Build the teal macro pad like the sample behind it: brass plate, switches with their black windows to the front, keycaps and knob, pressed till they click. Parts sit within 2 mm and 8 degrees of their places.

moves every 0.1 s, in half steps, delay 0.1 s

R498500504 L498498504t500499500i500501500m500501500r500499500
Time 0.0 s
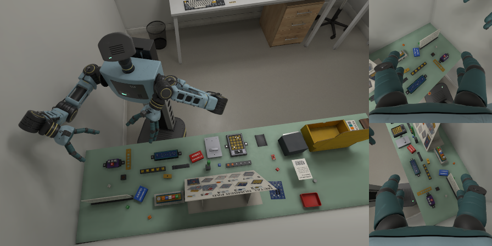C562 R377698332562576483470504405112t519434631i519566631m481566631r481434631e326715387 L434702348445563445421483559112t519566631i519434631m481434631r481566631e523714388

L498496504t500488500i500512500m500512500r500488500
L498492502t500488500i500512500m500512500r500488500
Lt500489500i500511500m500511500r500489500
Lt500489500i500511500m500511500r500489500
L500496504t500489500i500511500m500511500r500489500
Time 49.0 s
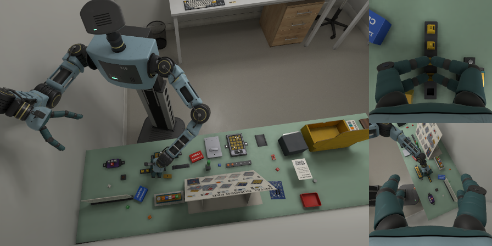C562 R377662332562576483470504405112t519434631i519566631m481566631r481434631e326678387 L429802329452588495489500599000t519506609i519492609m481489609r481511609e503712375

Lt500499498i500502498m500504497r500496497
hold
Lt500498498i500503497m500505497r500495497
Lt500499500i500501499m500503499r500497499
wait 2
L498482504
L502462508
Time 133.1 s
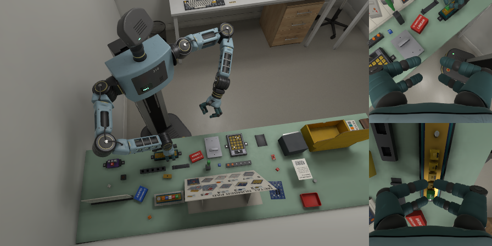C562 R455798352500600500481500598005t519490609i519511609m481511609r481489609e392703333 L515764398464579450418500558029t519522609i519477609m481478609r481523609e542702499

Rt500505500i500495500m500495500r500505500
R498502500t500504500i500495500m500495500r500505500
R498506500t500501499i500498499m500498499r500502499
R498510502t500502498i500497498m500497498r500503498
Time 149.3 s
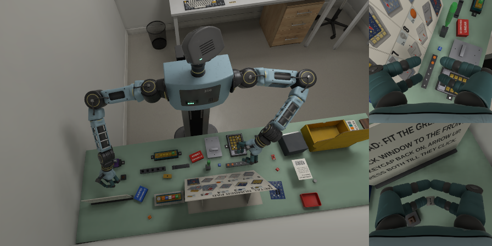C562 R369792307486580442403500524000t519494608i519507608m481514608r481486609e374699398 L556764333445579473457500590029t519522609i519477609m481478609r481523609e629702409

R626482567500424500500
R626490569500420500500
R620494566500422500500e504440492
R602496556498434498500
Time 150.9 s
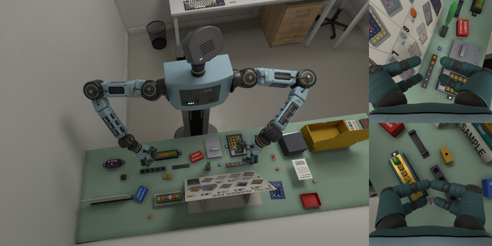C562 R440788344558580483473499404000t519494608i519507608m481514608r481486609e374694401 L556764333445579473457500590029t519522609i519477609m481478609r481523609e629702408

R618508562500440500500
R594520552502456498500
R563530534500472498500
R533530521500484500500
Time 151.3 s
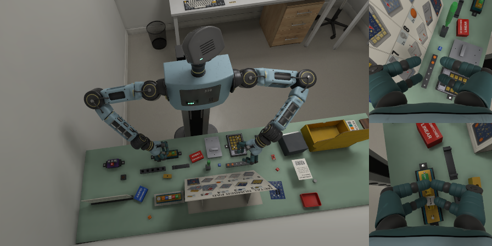C562 R454791352560580497496500400000t519494608i519507608m481514608r481486609e375699391 L556764333445579473457500590029t519522609i519477609m481478609r481523609e629702409

R514520511
R506508506500498500500
hold
hold
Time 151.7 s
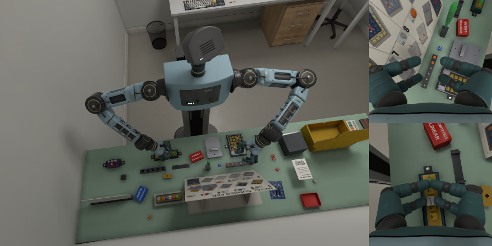C562 R456794353560580499499500400000t519494608i519507608m481514608r481486609e375701389 L556764333445579473457500590029t519522609i519477609m481478609r481523609e629702409

hold
R500504498
R500506494
R500506496
R500506498
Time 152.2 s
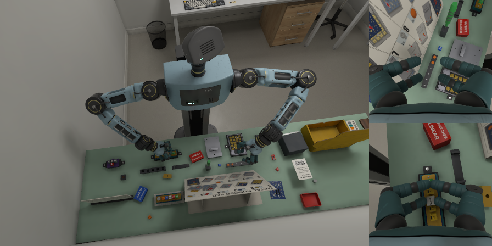C562 R456795352560580499499500400000t519494608i519507608m481514608r481486609e375702388 L556764333445579473457500590029t519522609i519477609m481478609r481523609e629702409

hold
R500506502
R500508502
R500510502
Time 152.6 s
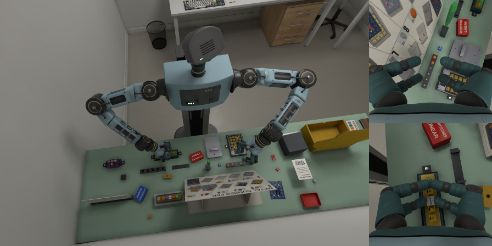C562 R456796352560580499499500400000t519494608i519507608m481514608r481486609e376702387 L556764333445579473457500590029t519522609i519477609m481478609r481523609e629702409

R500508500
hold
hold
R500500502
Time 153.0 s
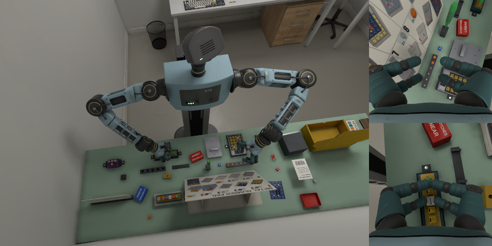C562 R456797352560580499499500400000t519494608i519507608m481514608r481486609e376703387 L556764333445579473457500590029t519522609i519477609m481478609r481523609e629702409

hold
hold
hold
R500502502
Rt500497500i500502500m500500499r500500499
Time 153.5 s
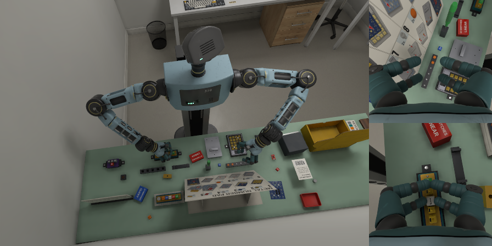C562 R456797352560580499499500400000t519494608i519507608m481514608r481486609e376703387 L556764333445579473457500590029t519522609i519477609m481478609r481523609e629702409

R500498502t500491501i500508501m500503501r500497501
R500492502t500488501i500511501m500505501r500495501
R500484502i500510501m500505501r500495501
R500482502t500495500r500497500
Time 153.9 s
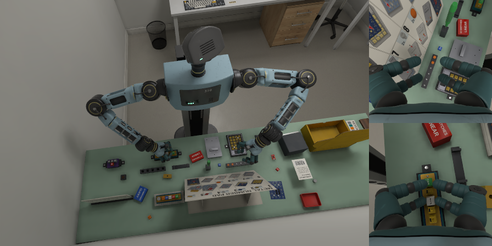C562 R456796352560580499499500400015t519484609i519515609m481517609r481483609e376703387 L556764333445579473457500590029t519522609i519477609m481478609r481523609e629702409

R500486502
hold
R500496502
hold
